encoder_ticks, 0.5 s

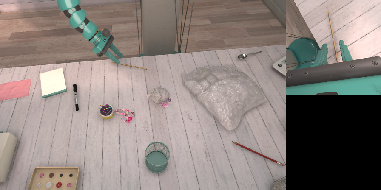R joints 98 22 -25 -12 28 -15 -136, 451 -350 41, 29 60 -75, 90 -44 -1, 32. Torso joints 870. Camera 1141 -349 690, -57 9 -81, 18 98 -2
3167,2294,1767,1906,2364,1879,500,32,870

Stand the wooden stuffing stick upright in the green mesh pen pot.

3121,2277,1803,1922,2324,1876,502,16,870
